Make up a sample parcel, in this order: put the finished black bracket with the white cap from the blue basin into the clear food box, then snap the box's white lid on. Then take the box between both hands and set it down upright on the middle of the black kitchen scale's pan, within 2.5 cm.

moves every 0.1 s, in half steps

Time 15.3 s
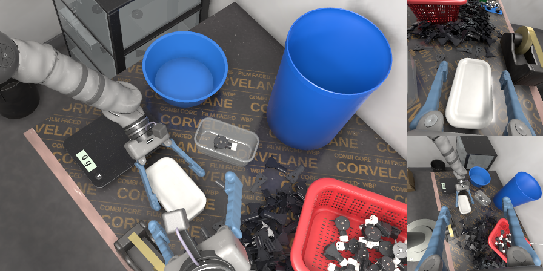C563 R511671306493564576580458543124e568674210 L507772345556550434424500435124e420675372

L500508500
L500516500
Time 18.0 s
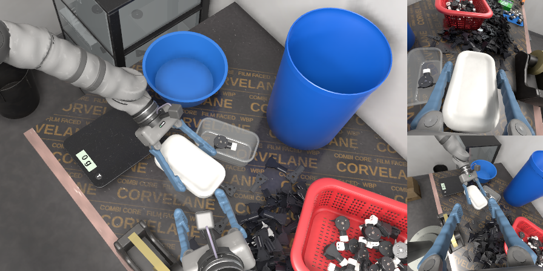C563 R515701315486563577588473539049e563695201 L519760356566555449442495419105e419664373

R521636536501508522500 L602488598501468507500e557520476
R518626533500508520500 L604488599503468508500e565526469
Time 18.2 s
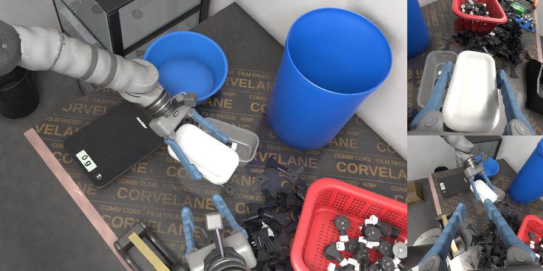C563 R516710317484562577590478537045e560703198 L526759362568556453447494415105e424666371

R517612530499508517500 L602492598503468508500e566536467
R512586521500506513500 L588502585503470508500e560542466
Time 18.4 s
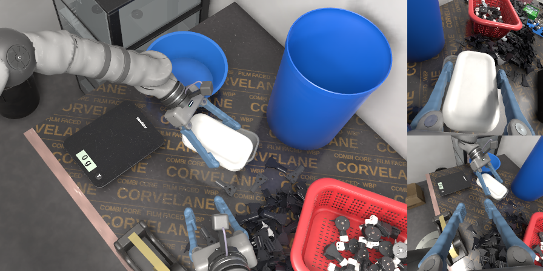C563 R518722320482561577592484535045e557709196 L536759372571559461457493410105e429669368

R508560515500504509500 L570514568502472505500
R506532507 L544516543503480503500
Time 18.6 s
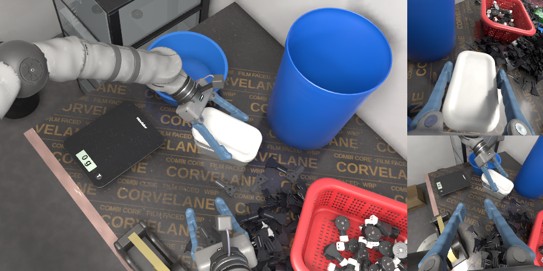C563 R519727322481560577593486534045e556712195 L542760378572560466463492407105e434673365

hold
hold
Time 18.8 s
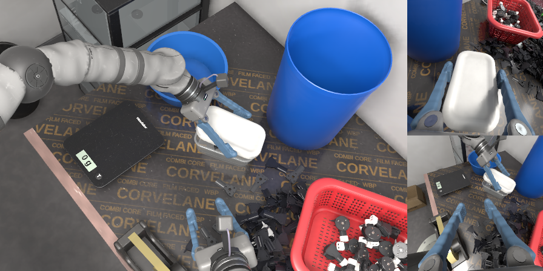C563 R519728322481560577593486534045e555713195 L543761379573561469466493406105e436675363

hold
hold
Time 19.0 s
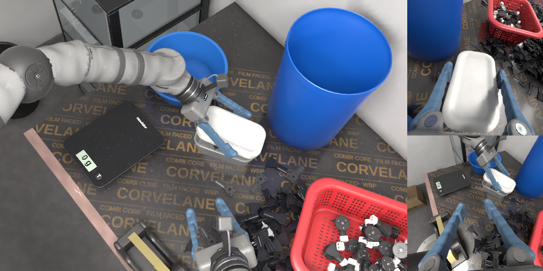C563 R519728322481560577593486534045e555713195 L544761379573561470467493406105e436674363

L500512500
L500522500
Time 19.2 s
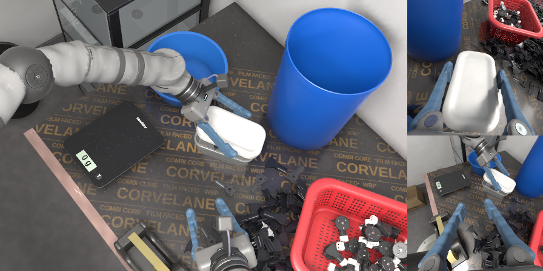C563 R519728322481560577593486534045e555713195 L544761379573561469467493406105e436675363

L500528500
L499526502
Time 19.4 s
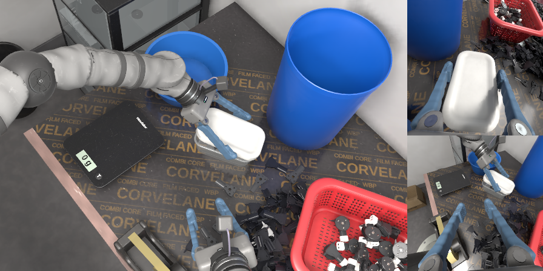C563 R519728322481560577593486534045e555713195 L544764379573561469466493406105e437677363

L495518502
L492510503498500499500
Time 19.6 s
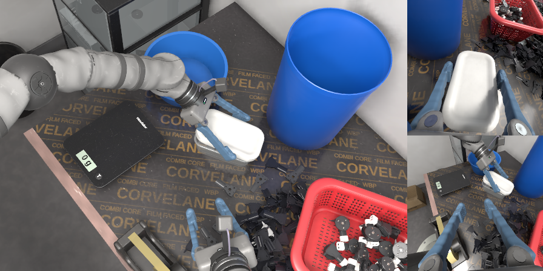C563 R519728322481560577593486534045e555713195 L543765379573561469467493406105e437679362

L490506502494498495500
L490508502490498489500
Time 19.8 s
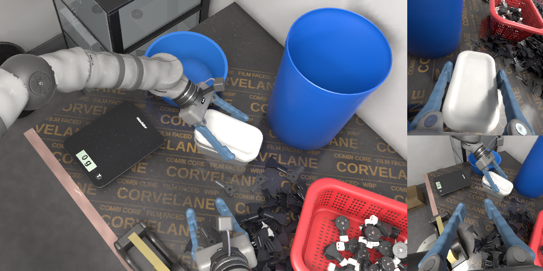C563 R519728322481560577593486534045e555713195 L542766380574559469467492406105e436680363

L493510501488498483500
L494512499490498480500
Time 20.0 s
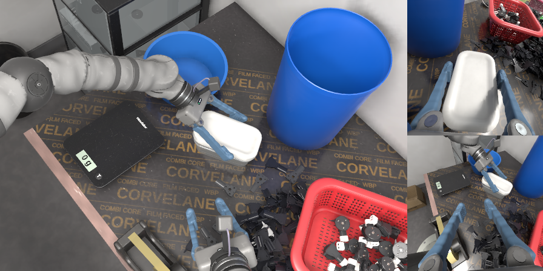C563 R519728322481560577593486534045e555713195 L542767380577555467467490406105e434683363

L494510495492498483500
L494506493
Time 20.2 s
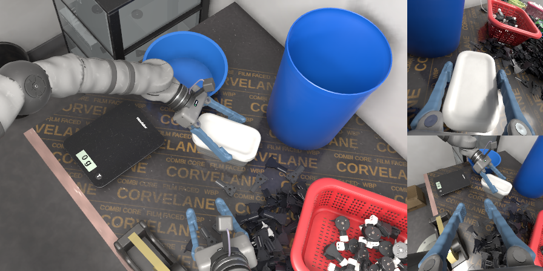C563 R519728322481560577593486534045e555713195 L541768379580550467467490406105e432686364

L495504491505500494500
L497506492513500495500
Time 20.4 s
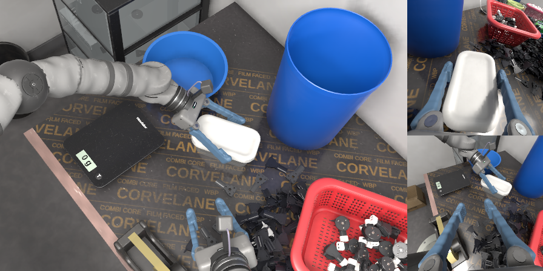C563 R519728322481560577593486534045e555713195 L541768379581549467467490406105e431687364

L498510495516502494500
L499512497515502496500
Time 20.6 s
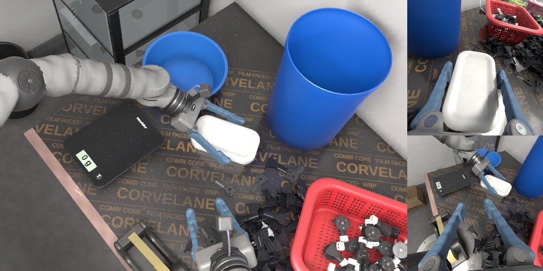C563 R519728322481560577593486534045e555713195 L541768378581549469467496406105e430686365

L498510499
hold
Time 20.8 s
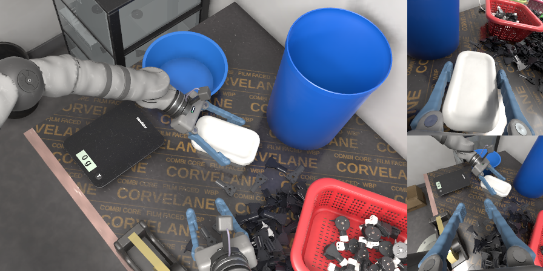C563 R519728322481560577593486534045e555713195 L541769378582550471466500406105e429686366

hold
hold
L500510500
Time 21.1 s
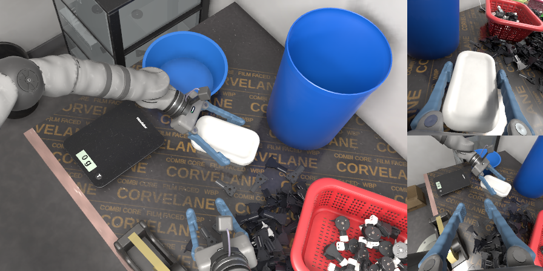C563 R519728322481560577593486534045e555713195 L541769378582550471466500406105e429686366

L500516500
L500520500
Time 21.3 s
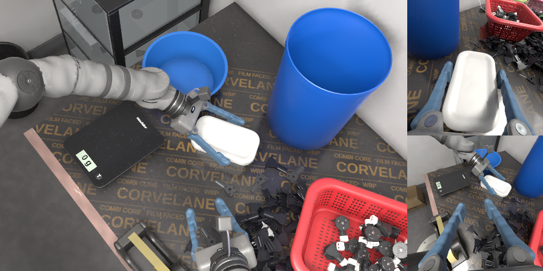C563 R519728322481560577593486534045e555713195 L541770378582550471466500406105e429686365

L500522500
hold
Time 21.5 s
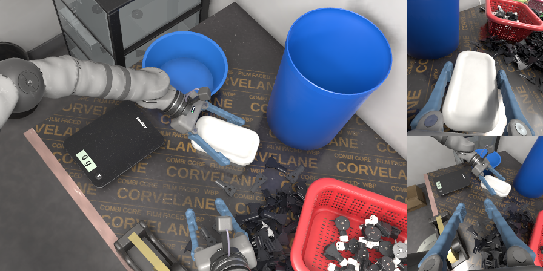C563 R519727322481560578593486534045e555713195 L541770378582550471466500406105e430687365

hold
L498514499
L498504499
L498496499
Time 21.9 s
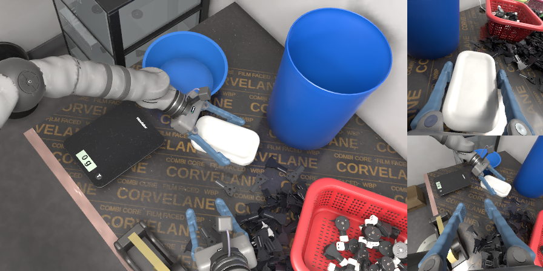C563 R519728322481560578593486534045e555713195 L541770378582550471466500406105e429686365

L498490499
hold
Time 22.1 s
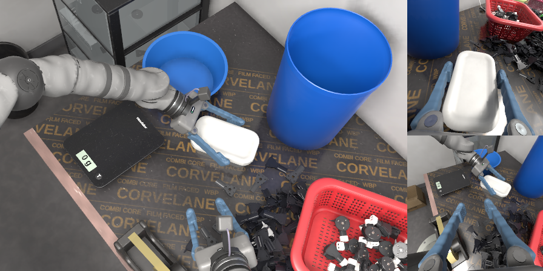C563 R519728322481560577593486534045e555713195 L541770378582550471466500406105e429686366

L502490501
hold
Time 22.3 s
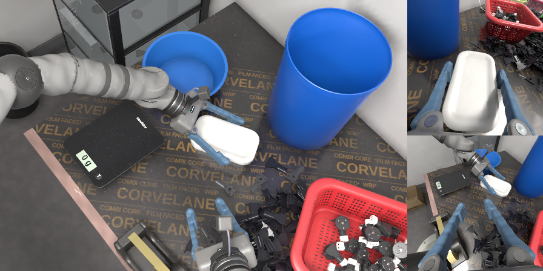C563 R519728322481560577593486534045e555713195 L541769378582550471466500406105e429685366

hold
hold
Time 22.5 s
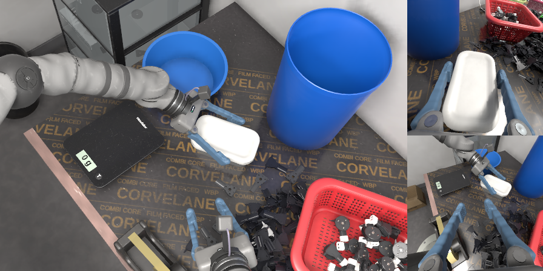C563 R519728322481560577593486534045e555713195 L541768378582550471466500406105e429685366

hold
R500508504499502502500 L500502500
R500520513500504504500 L498506499500498500500
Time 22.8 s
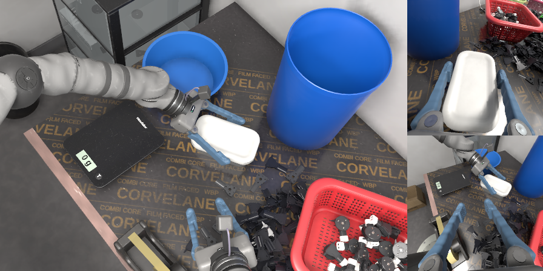C563 R519728322481560577593487533045e555713195 L541769378582550471466500406105e429685366

R503544528499508506500 L486510496500490500500
R503564541500510509500 L473510492500480500500
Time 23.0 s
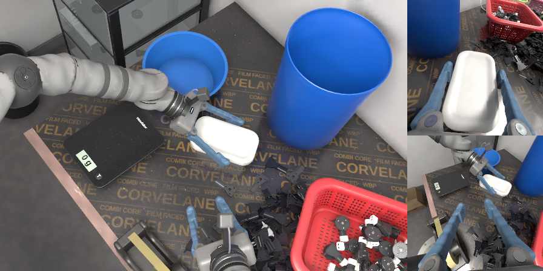C563 R519732325481560578594489531045e554715196 L540770378582550473469500405105e428685366

R502586552501514512500 L456508486500468500500
R505598562502516514500 L445508477498460499500
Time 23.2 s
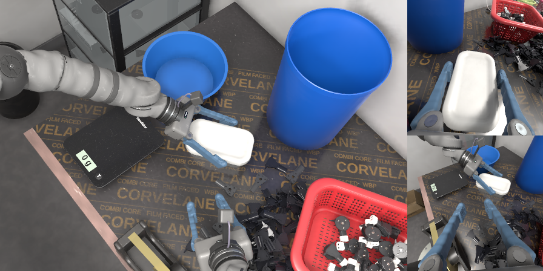C563 R520739329482559579596492528045e551719198 L537770377585550482479500402105e422684370

R504596557500516513500 L438508471498460499500
R503584550501514512500 L437508469498462499500
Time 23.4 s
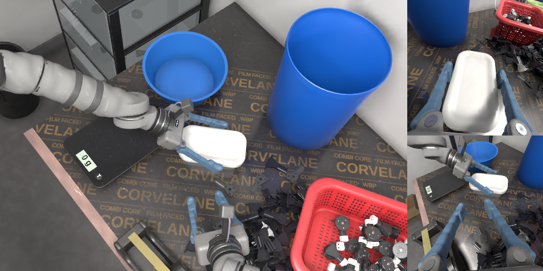C563 R520745333483558579597495524045e548725201 L533770375586550489488500401105e410687373

R502566538500512509500 L437506473498464499500e345656472
R502550529501508507500 L436506481501462498500e361668444
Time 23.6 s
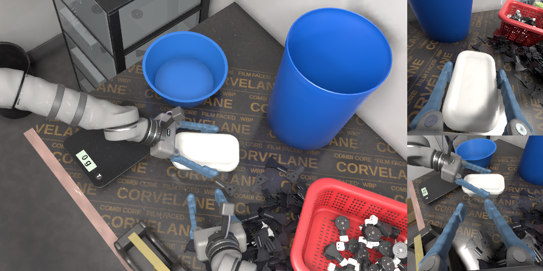C563 R520753337484558580598499520045e544729203 L527769371586550500500500400105e398699373

R502532521500506504500 L440504492501462498500e389650431
L452504500501468498500e421626428
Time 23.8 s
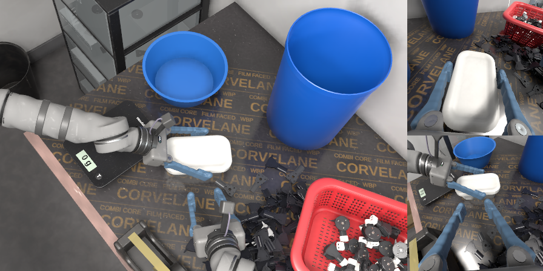C563 R521755339484557580598500519045e543731204 L522769370586550509510500401105e388711368

L465504504501476498519e448592441
R500502500 Le474556461
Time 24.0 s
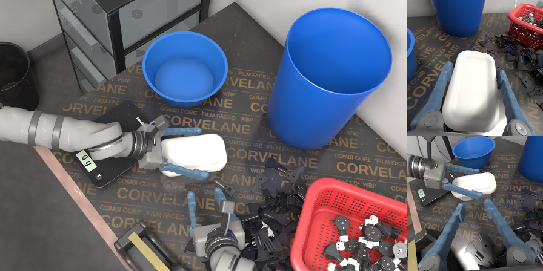C563 R521756339485557580598500519045e542731205 L520769371585550514517500401105e383719363

L492504503
hold
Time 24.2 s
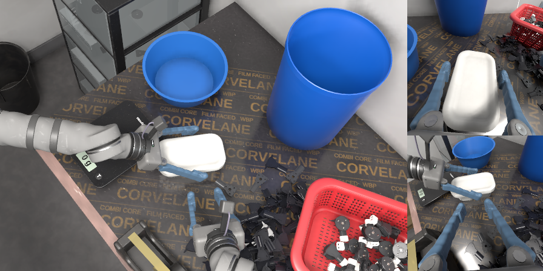C563 R521756339485557580598500519045e542731205 L519770371585550515518500402114e381722361

L499504502
hold
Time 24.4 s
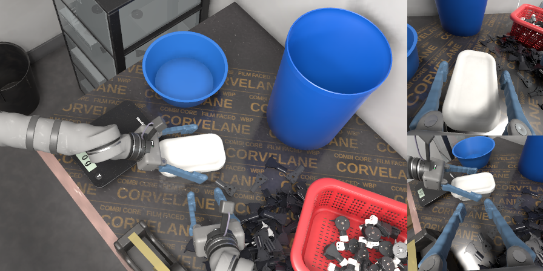C563 R521756339485557580598500518045e542731205 L519770371585550516518500402124e381723360

hold
hold
L500482500504504500500e496494505
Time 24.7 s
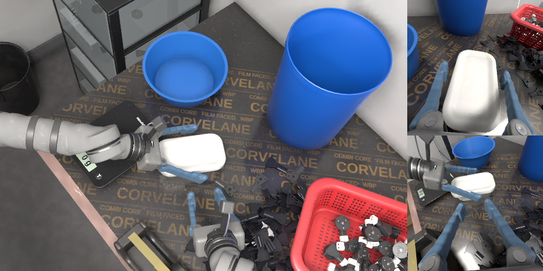C563 R521756339485557580598500518045e542731205 L519770371585550516518500402124e381723360

L500462500508510502500e494482513
L499432502515520500500
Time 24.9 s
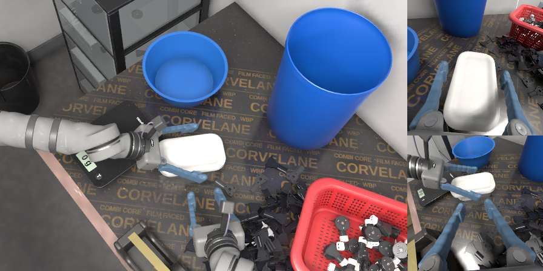C563 R521756339485557580598500518045e542731205 L519768371586549515516502401124e381722361

R499500502 L500416504522530501460
R496504514 L497428512525536503460
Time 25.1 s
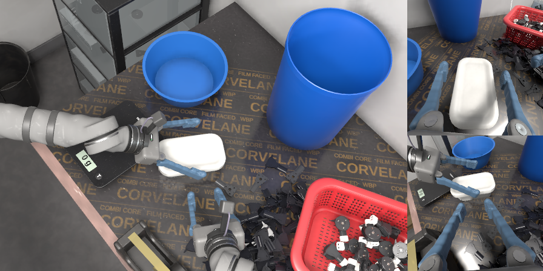C563 R521756339485557580598500518045e542731205 L519761371587549512509507401124e380717364

R492510527 L494452522527538504460
R483520552 L491476529527540504500
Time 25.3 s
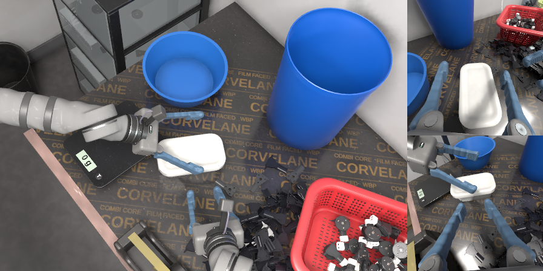C563 R520756340485557580598500519045e542732207 L519757372587549508501514401124e380709369

R478526567 L491488529528540502460e527368552
R479524561 L495494520522534501460e548350549
